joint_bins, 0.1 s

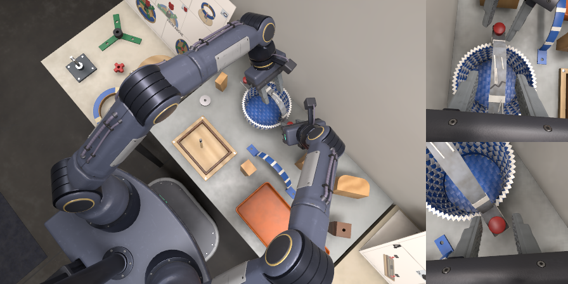R joints -11 52 -2 74 6 41 122, 622 -34 908, 22 41 -88, 88 -47 0, 37. L joints -20 56 -32 56 38 76 80, 623 67 970, -1 -50 -87, -100 0 1, 47. Torso joints 498. Base. Camera 280 -59 1805, 14 15 -98, 75 -66 0

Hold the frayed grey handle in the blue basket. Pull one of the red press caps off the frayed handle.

128 128 128 128 128 128 128 1 128 128 128 127 128 128 128 25 128 128 128 128
